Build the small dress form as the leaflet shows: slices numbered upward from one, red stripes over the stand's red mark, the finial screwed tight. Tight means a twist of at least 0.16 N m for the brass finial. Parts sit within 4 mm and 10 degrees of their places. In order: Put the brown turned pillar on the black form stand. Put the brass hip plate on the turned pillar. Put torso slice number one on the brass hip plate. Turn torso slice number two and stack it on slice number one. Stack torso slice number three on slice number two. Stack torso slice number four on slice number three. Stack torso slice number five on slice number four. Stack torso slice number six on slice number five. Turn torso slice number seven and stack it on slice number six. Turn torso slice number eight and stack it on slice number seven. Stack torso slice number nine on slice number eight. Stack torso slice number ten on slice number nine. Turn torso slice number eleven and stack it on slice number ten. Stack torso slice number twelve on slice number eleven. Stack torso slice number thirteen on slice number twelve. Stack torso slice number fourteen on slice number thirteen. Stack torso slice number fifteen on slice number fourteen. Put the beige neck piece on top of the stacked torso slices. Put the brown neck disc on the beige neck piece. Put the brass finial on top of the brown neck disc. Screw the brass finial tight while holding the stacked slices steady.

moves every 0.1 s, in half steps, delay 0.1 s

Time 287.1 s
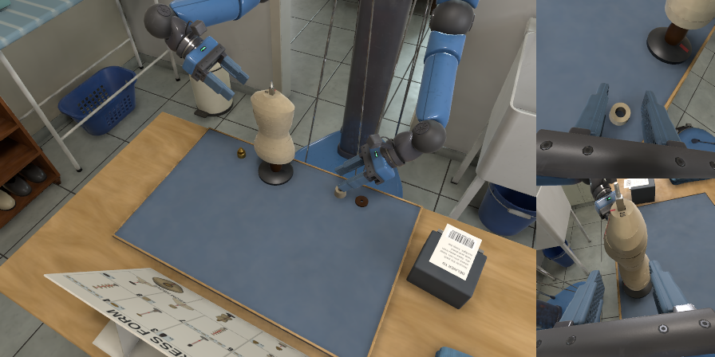C551 R477642432574554460452501412057e490616512 L537691398421562498498500600042e608625469

L499512498
L499524498
L500536500
L501542502
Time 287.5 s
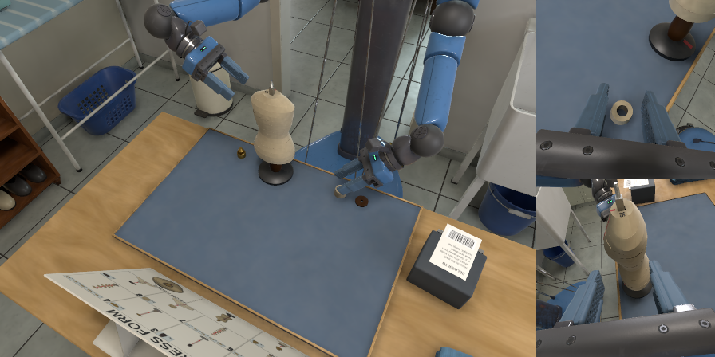C551 R477642432574554460452501412057e490616512 L537695398421562499498500600042e607624467

L500536500
L500524500
L500512500
hold
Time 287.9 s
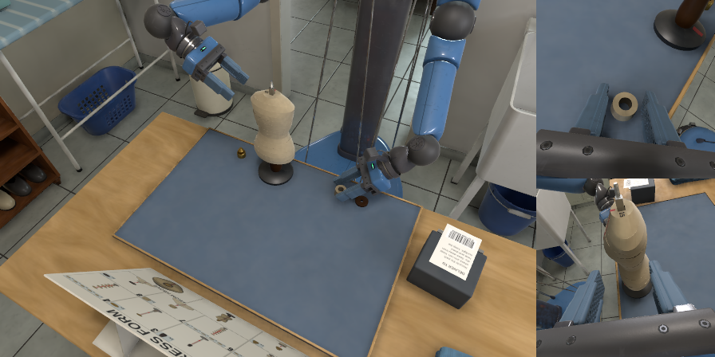C551 R477642432574555460452501412057e490616512 L537702398421561499498500600042e606623463

hold
L501498502500500500481
hold
L500500500
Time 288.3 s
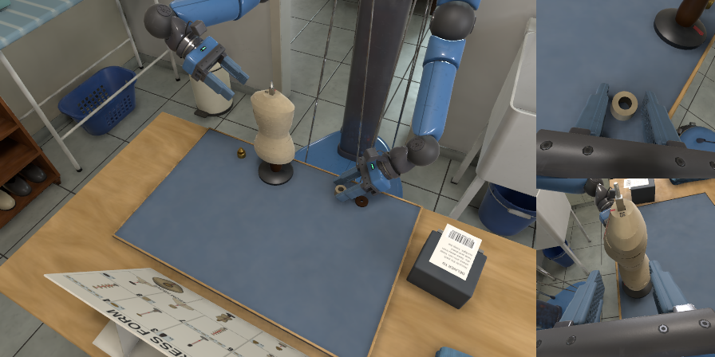C551 R477642432574554460452501412057e490616512 L537702398421562498498500600042e605622463

hold
hold
hold
L500500500500500500492
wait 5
L499500498
hold
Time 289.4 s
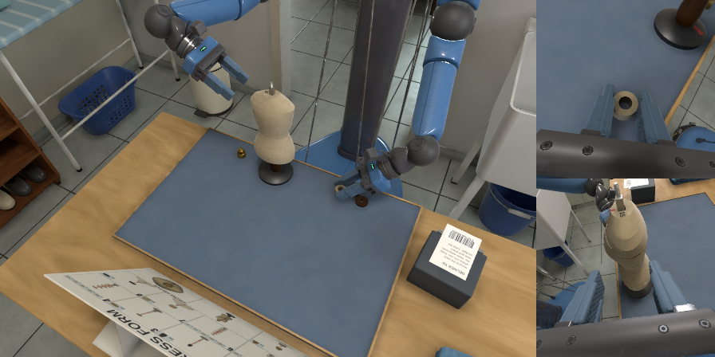C551 R477642432574554460452501412057e490616512 L537702398421562499498500600029e605622462

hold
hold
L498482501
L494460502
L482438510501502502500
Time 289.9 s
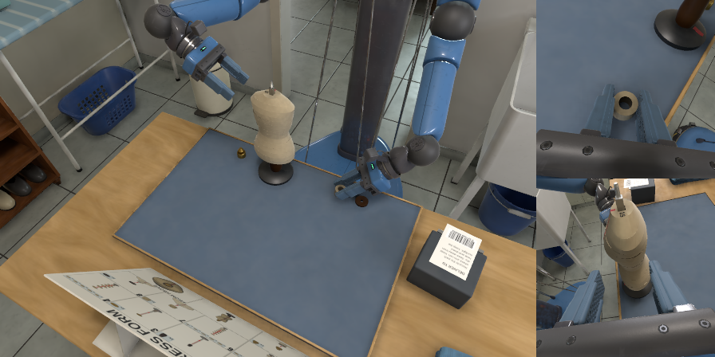C551 R477642432574554460452501412057e490616512 L537700398421562499498500600029e606623463

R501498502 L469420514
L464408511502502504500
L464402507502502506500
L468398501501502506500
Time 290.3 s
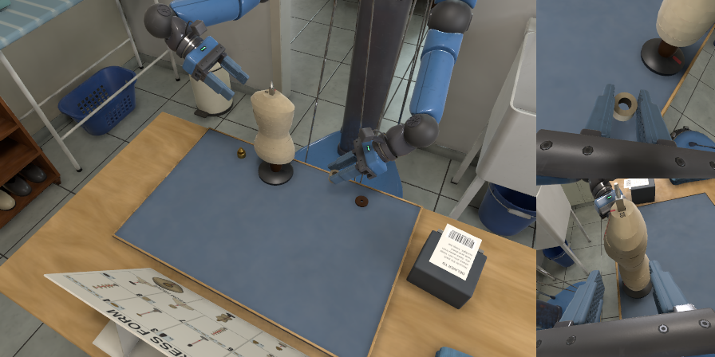C551 R477642432574554460452501412057e490616512 L531684400421561499499500600029e607625471

L471396498501500506500
L473396499502500506500
L472398501502502506504
L469398505500502504500
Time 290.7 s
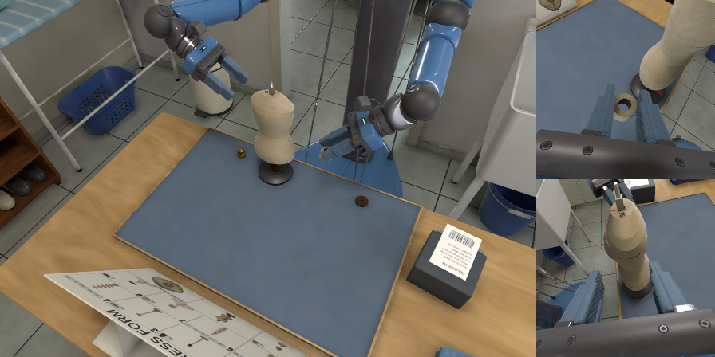C551 R477642432574554460452501412057e490616512 L524661400418558500499499600028e606625472

L466400508499502503500
L460406518500506500500
L452412525499508498500
L442422536498510496500
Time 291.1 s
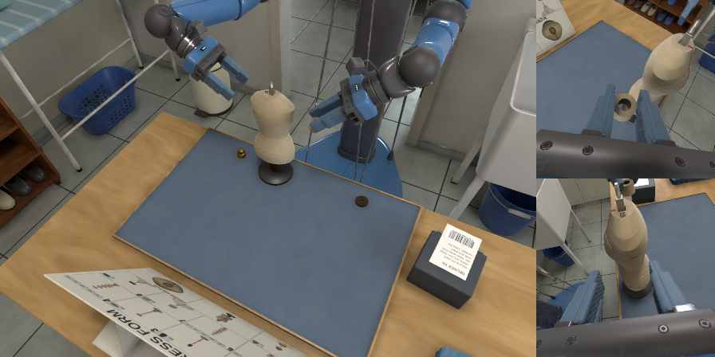C551 R477642432574554460452501412057e490616512 L517640402417556502502499600028e603624469

L435432546500512496500
L432448554499512494500
L432464555498512494500
L448482546498512496500
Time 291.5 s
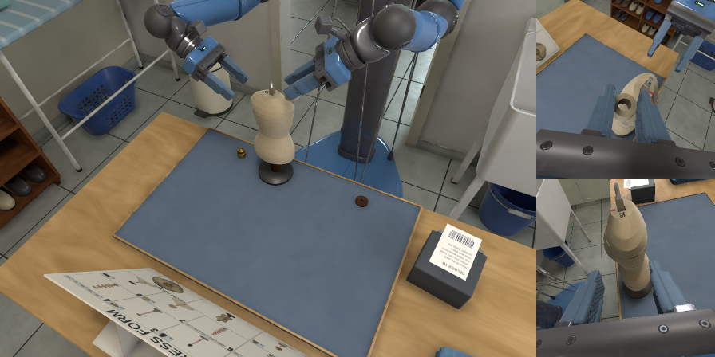C551 R477642432574555460452501412057e490616512 L503625411420560508510500600028e595621465

L468498531499508498500
L485504515
hold
L499500503
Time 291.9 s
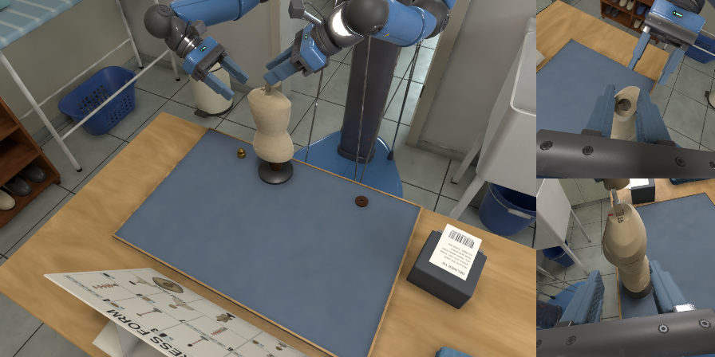C551 R477642432574554460452501412057e490616512 L495623418422562512515500599028e590620465

hold
hold
L499494503
L499490503
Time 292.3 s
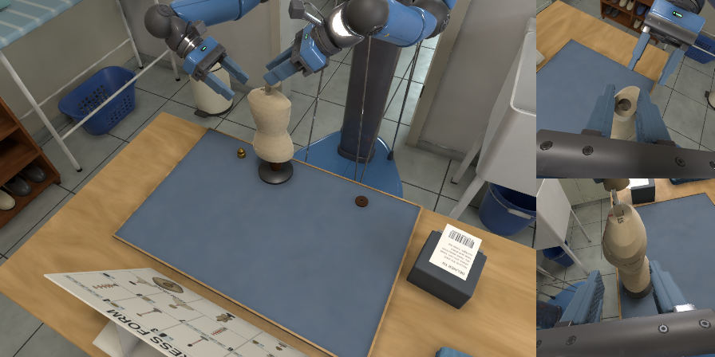C551 R477642432574555460452501412057e490616512 L495623418422562512515500599028e590620465

L498490501
hold
hold
hold
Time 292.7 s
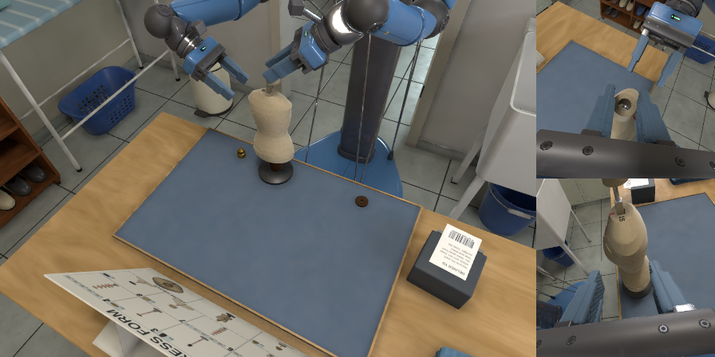C551 R477642432574555460452501412057e490616512 L495622419422561512515500599028e590620465

hold
hold
L501500502501500502500
L499502503500500504500
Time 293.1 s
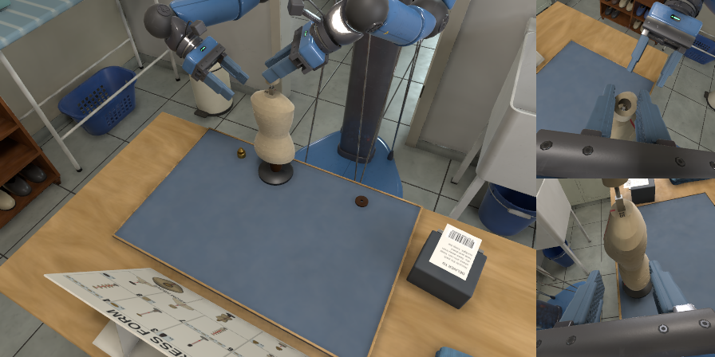C551 R477642432574554460452501412057e490616512 L495622419422561512515500599028e590620465

L499504503
L499510503
L499516503
L498522501
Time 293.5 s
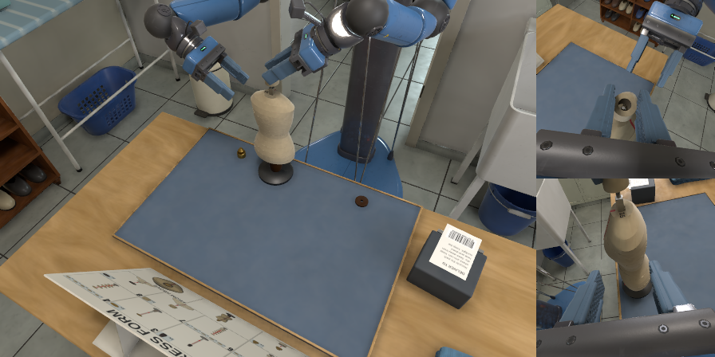C551 R477642432574554460452501412057e490616512 L494623419421560512515501599028e591620466

L500524500
L500524500
L500522500
L500520500501500502516
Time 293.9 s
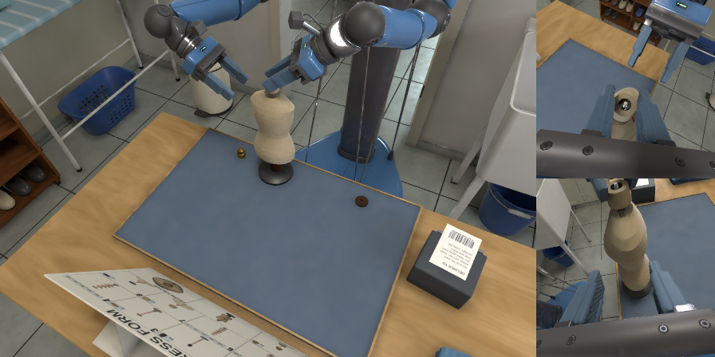C551 R477642432574554460452501412057e490616512 L494629419421560512515500599028e592621467

hold
hold
L502500499
hold
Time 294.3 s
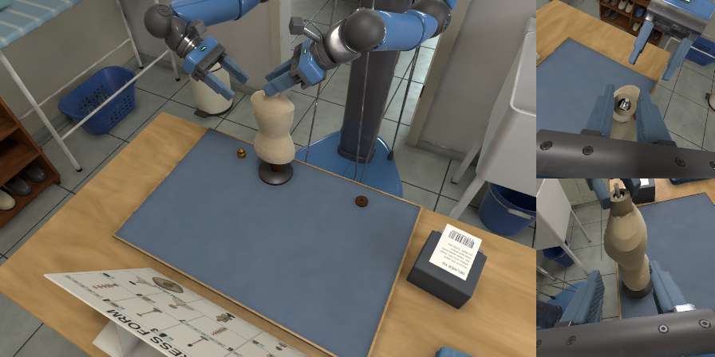C551 R477642432574554460452501412057e490616512 L494631419420559512515500599036e593621467

L501500502
hold
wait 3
L518486497
L536474493
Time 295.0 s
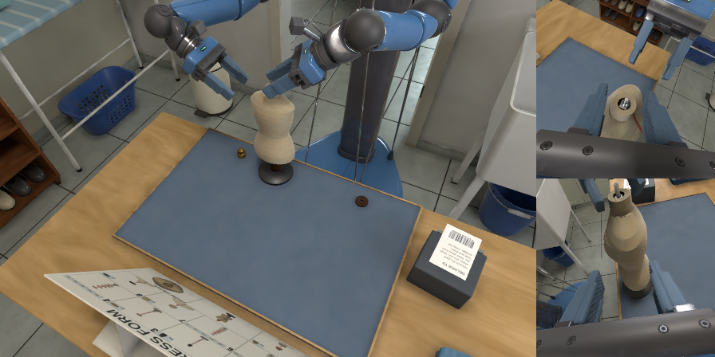C551 R477642432574554460452501412057e490616512 L494631419420559512515500599044e593622468

L546472491
L551480487
L557508475
L564538466501498497500
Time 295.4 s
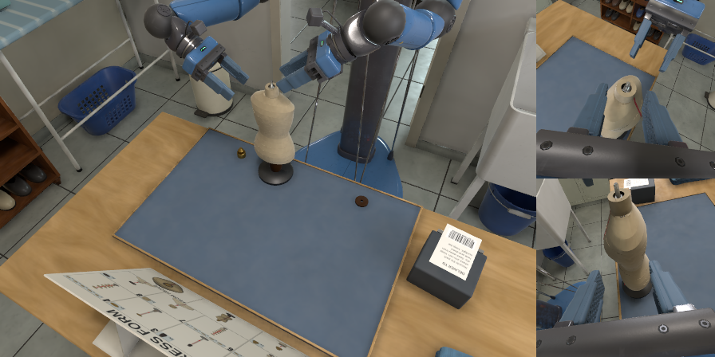C551 R477642432574554460452501412057e490616512 L504626417420559512515500599044e596622468

L564562461503496497500
L562574458504496498500
L559582461502496499500
L557584465502494499500
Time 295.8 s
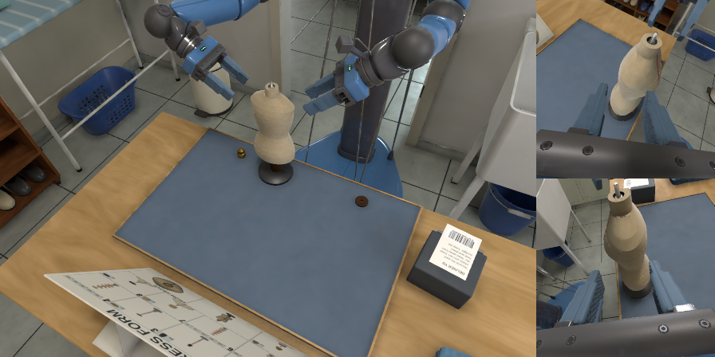C551 R477642432574554460452501412057e490616512 L517638409421560512513498599044e602624469

L554586468502492499500
L554588470499494498500
L553590472499494498500
L553590472499492498500
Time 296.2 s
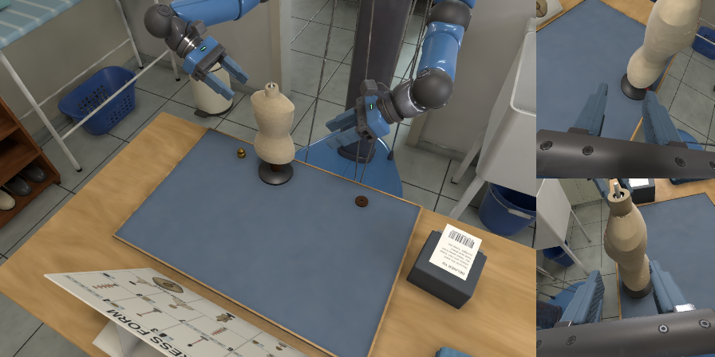C551 R477642432574554460452501412057e490616512 L530657401421560509509497600044e607625470

L554590474499492498500
L552590475498492496500
L552588473497492497500
L550582474495492498500
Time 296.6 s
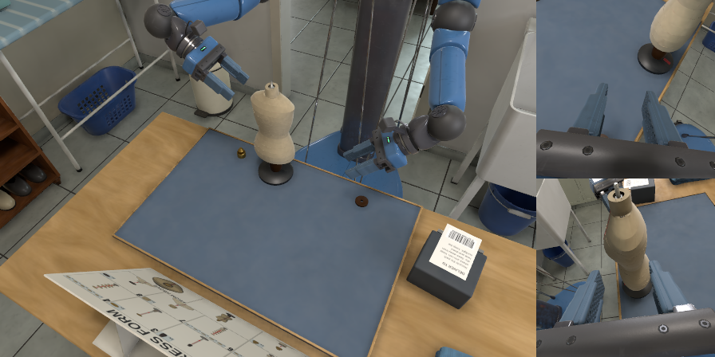C551 R477642432574554460452501412057e490616512 L541677395421561504503498600044e609625468

L537566480497492499500
L522546486497494499500
L510524493
hold
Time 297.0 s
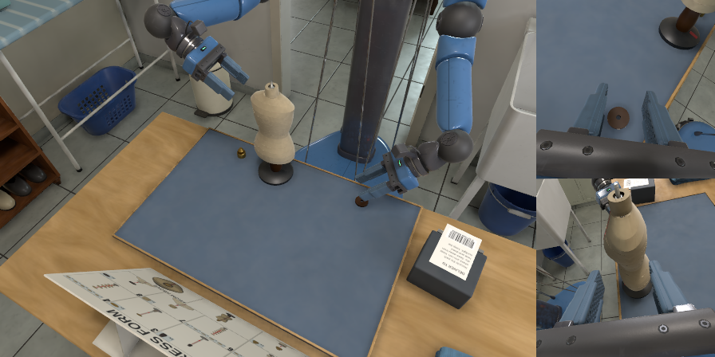C551 R477642432574555460452501412057e490616512 L550692391421561499498500600044e610623463

hold
hold
hold
hold
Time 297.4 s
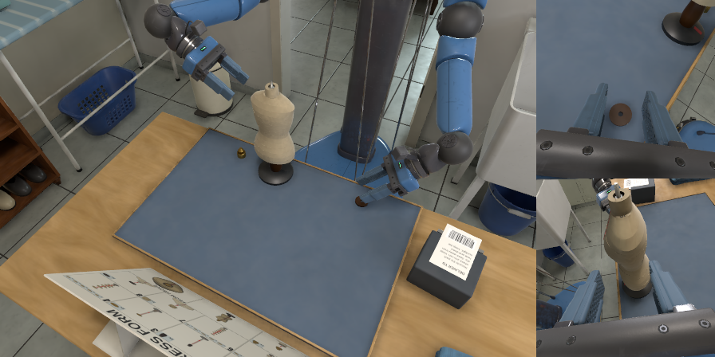C551 R477642432574554460452501412057e490616512 L550693391421561498498500600044e610623463

L500520500
L500540500
L502542499
L502534499
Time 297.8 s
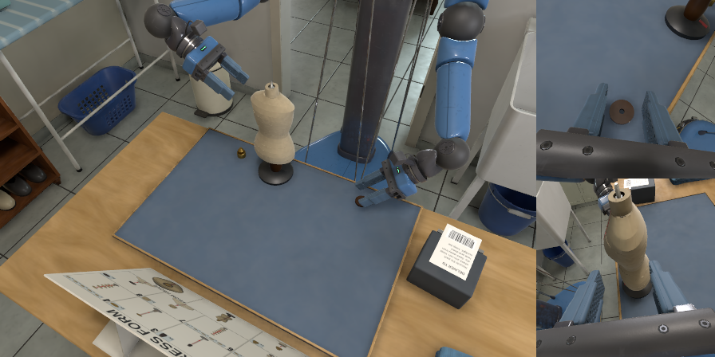C551 R477642432574554460452501412057e490616512 L550698391421561498498500600044e610622460

L500518500
L500506500
hold
L501498502500500500482
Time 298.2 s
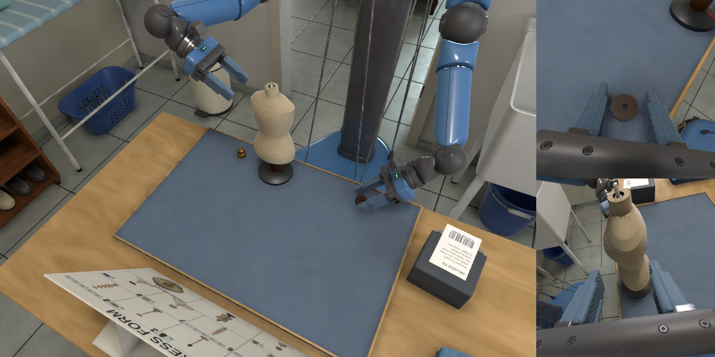C551 R477642432574554460452501412057e490616512 L550702391421561498498500600044e609620456

hold
hold
hold
hold
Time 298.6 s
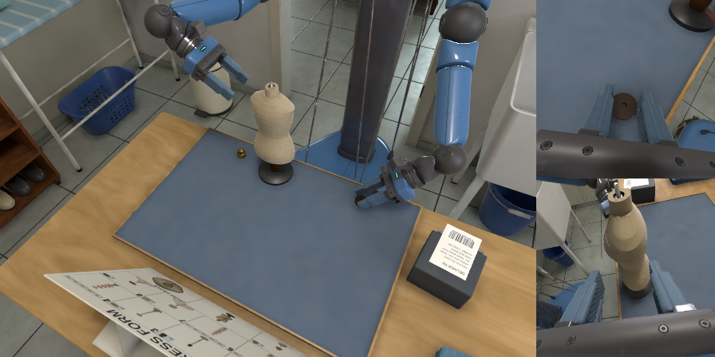C551 R477642432574554460452501412057e490616512 L550702391421561498498500600032e609620456

hold
L500500500500500500493
L500500500500500500504
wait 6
L501480502
L497460503502500499500
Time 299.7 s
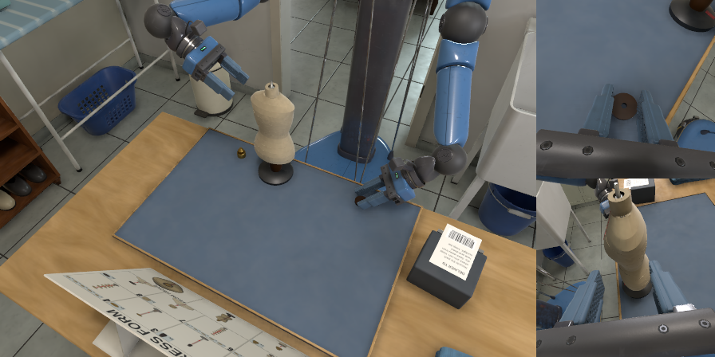C551 R477642432574554460452501412057e490616512 L550702391421561498498500600031e609620456

L486438508504502498500
L472420512506506498500
L463412510504506498500
L456408504502506499500
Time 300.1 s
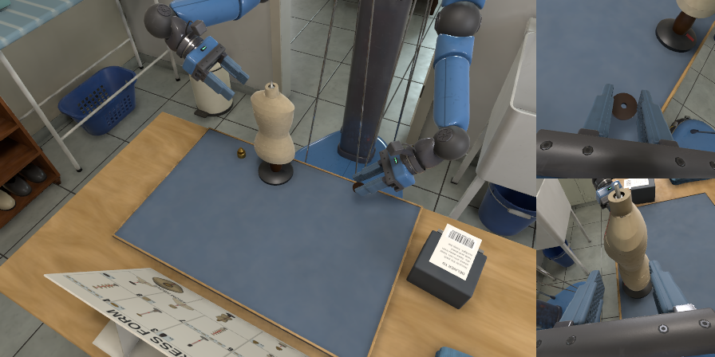C551 R477642432574554460452501412057e490616512 L546687392422563502500498600031e609623464

L454408500502508499500
L454408498500508500500
L452410501498508501500
L450410504497506499500
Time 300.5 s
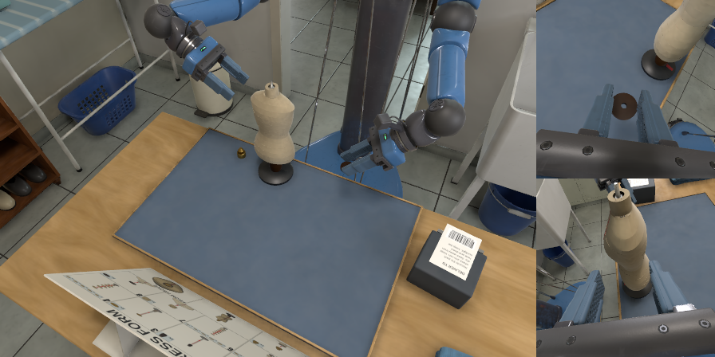C551 R477642432574554460452501412057e490616512 L536667392423564505505498600031e607623465

L449410509497506499500
L447412514496506502500
L444416522496506502500
L442418527496506502500
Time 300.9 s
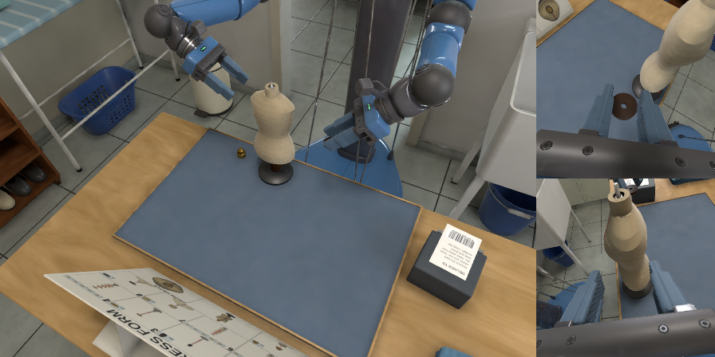C551 R477642432574554460452501412057e490616512 L525647395424564507509500600031e603622463

L440422533
L439430540499504503500
L436436549499506503500
L435442556
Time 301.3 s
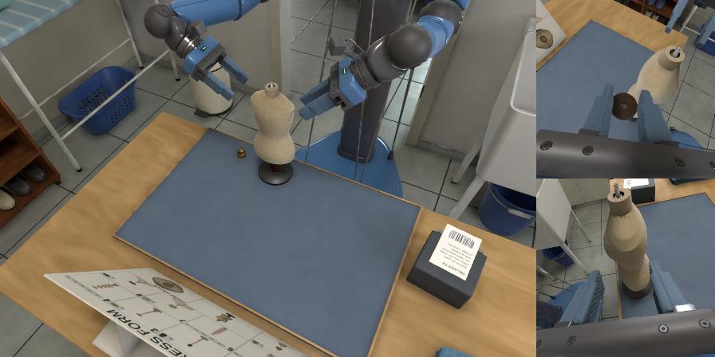C551 R477642432574554460452501412057e490616512 L511631403423564508513502599031e597621461

L435456561502504504500
L439470561504504505500
L454488550
L471502534
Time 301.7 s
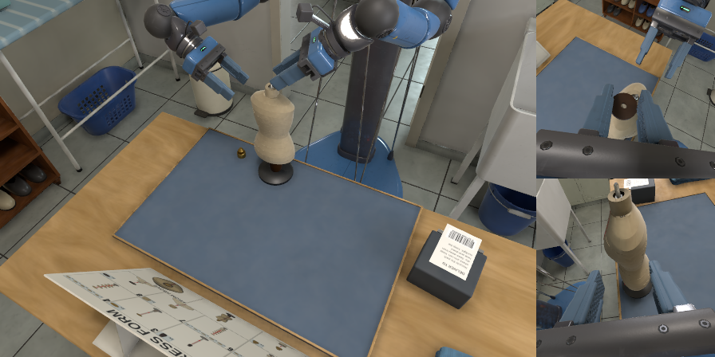C551 R477642432574554460452501412057e490616512 L497623416422562512515501599031e591620463

L487506516
hold
hold
hold
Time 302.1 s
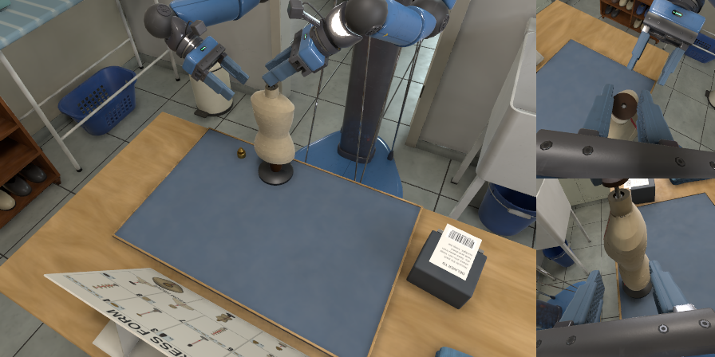C551 R477642432574554460452501412057e490616512 L495623419422562512515501599031e590620465

L501500502503500501500
hold
L498500501503500501500
hold
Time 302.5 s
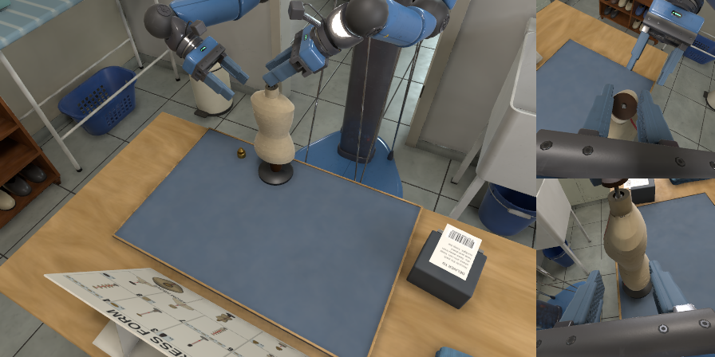C551 R477642432574554460452501412057e490616512 L495624419422561513515499599031e590620465

L500500500503500501500
hold
L499500503502500499500
L499502503502500499500
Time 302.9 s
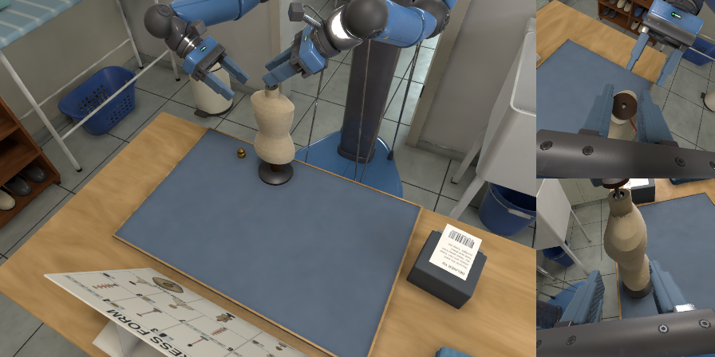C551 R477642432574554460452501412057e490616512 L495624419422561514515498599031e590620465

L500506500
L500508500
L500510500
L500512500
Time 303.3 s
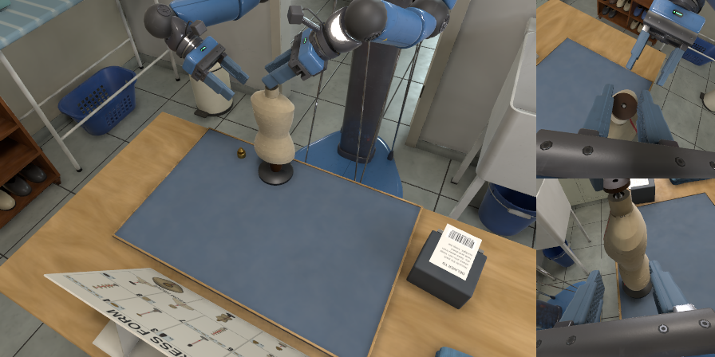C551 R477642432574554460452501412057e490616512 L494625419422561514515497599031e590620465

L501512502
L501510502500500500514
hold
hold
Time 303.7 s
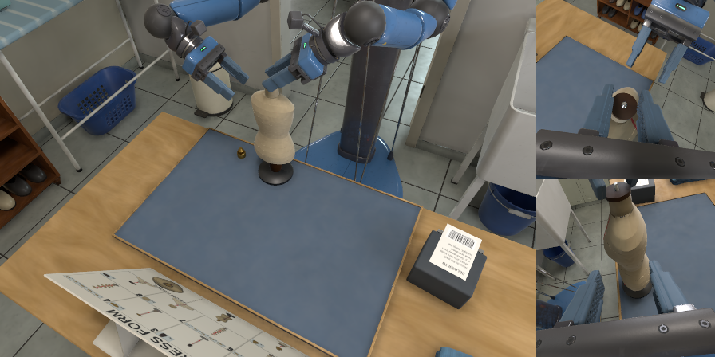C551 R477642432574554460452501412057e490616512 L494628419422561514516497599033e591620466

hold
hold
hold
R500512500495494509479 L518486497
R500526500488488518500 L539472494
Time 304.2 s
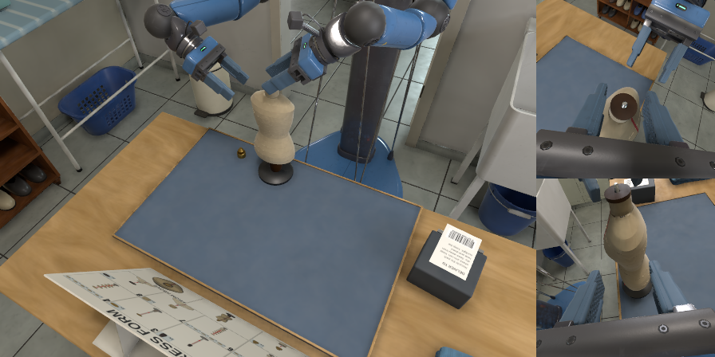C551 R477642432573555460452500412057e490616512 L495627419422561514516497599045e591620466

R500540500482478529500 L557464497
R499550498478470540500 L569466503499498503500
R497554499475462543500 L567488519499494507500
R497556503474458546500 L557512536498490510500
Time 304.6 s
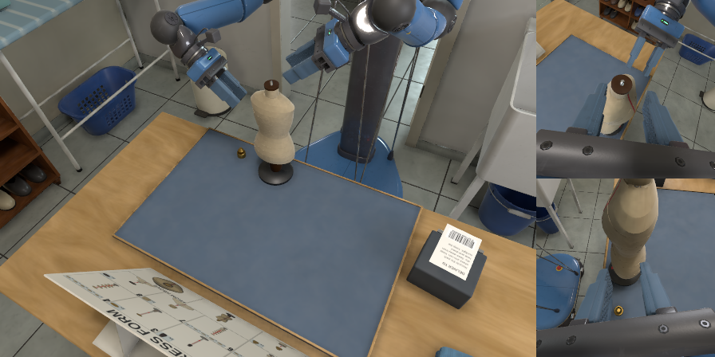C551 R477652431566566464473477407036e491616512 L508620419421560512514498599045e596622467

R498556505474454546500 L541520543498490510500
R496556506475450543500 L529516536499492507500
R494554507477446543500 L513510520500496504500
R493552505479444542500
